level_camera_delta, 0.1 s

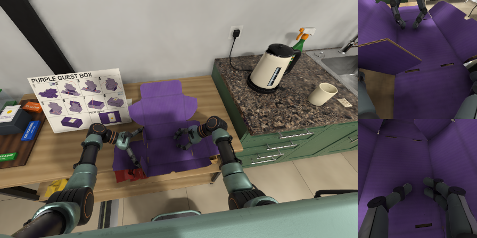R -4 710 373, -71 70 4, -15 -21 97, 22, tips 0 -19 144, 12 20 147, -12 20 147. L -170 715 347, 83 56 1, -3 6 -100, 126, tips 0 101 126, 12 -103 128, -12 -102 129. Base. Head -7 54. Camera 1532, 0 81 59, 100 0 0

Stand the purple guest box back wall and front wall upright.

R501515495500500498518t500482505i500500500m500499500 L506503481514500497500t500501499i500501500m500500500 B500500500
